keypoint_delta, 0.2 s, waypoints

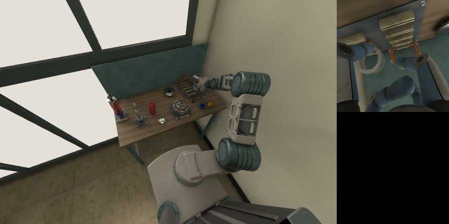R 238 623 740, -26 62 74, -66 -67 34, 103, tips 0 -62 158, 22 0 158, 0 60 158, 24 0 98. Base. Camera 749, 0 81 59, 100 0 0

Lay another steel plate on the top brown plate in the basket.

R528520537529463540475529467t500500500i500500500m500500500r500500501 B500500500
